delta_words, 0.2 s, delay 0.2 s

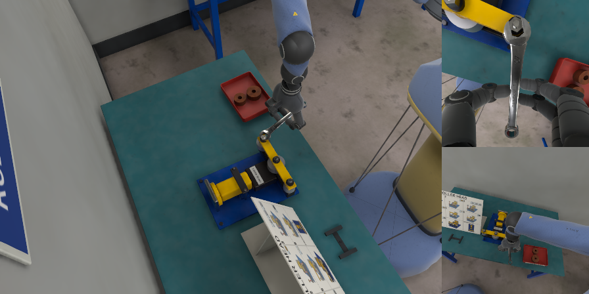R 131 1070 730, -4 100 4, -65 -6 76, 12, tips 0 -19 159, 15 16 160, -15 15 159. Base. Camera 1182, -7 86 51, 100 8 0

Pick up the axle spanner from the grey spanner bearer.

R left 2 up 1 near 5 cw 1 close 12t500509496i500493496m500492496 B500500500
